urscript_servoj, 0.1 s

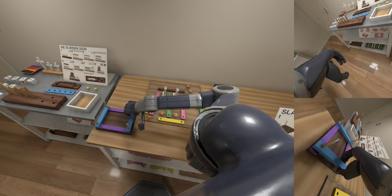R joints 67 73 -109 112 36 -44 14, 482 -200 56, 29 -24 -93, 70 71 4, 18, tips 16 30 124, 24 62 125, 8 63 125, -10 43 56, -22 42 50. L joints 87 56 -49 118 58 -102 13, 385 410 221, 0 0 -100, -99 -17 0, 32, tips 15 -23 124, 23 -70 125, 7 -70 125, -10 -40 66, -22 -39 59. Torso joints 579. Base. Head -34 46. Camera 99 -45 621, 57 -39 -72, -56 -83 0
servoj([1.1657, 1.2687, -1.9087, 1.9586, 0.6223, -0.7674, 0.2381]) # right
rq_move(208) # right
set_thumb([0.016, 0.030, 0.124]) # right
set_index([0.024, 0.062, 0.125]) # right
set_middle([0.008, 0.063, 0.125]) # right
set_ring([-0.010, 0.043, 0.056]) # right
set_little([-0.022, 0.042, 0.050]) # right
servoj([1.5223, 0.9829, -0.8597, 2.0546, 1.0149, -1.7741, 0.2186]) # left
rq_move(171) # left
set_thumb([0.015, -0.023, 0.124]) # left
set_index([0.023, -0.070, 0.125]) # left
set_middle([0.007, -0.070, 0.125]) # left
set_ring([-0.010, -0.040, 0.066]) # left
set_little([-0.022, -0.039, 0.059]) # left
set_torso([0.579])
set_base([0.000, 0.000, 0.0000])
set_head([-0.6001, 0.8044])

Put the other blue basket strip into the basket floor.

servoj([1.1705, 1.2607, -1.9213, 1.9399, 0.6317, -0.7405, 0.2258]) # right
rq_move(248) # right
set_thumb([0.019, 0.065, 0.107]) # right
set_index([0.021, 0.044, 0.118]) # right
set_middle([0.006, 0.045, 0.116]) # right
set_ring([-0.010, 0.044, 0.055]) # right
rq_move(169) # left
set_middle([0.006, -0.071, 0.125]) # left
set_little([-0.021, -0.039, 0.058]) # left
set_base([0.000, 0.000, 0.0002])
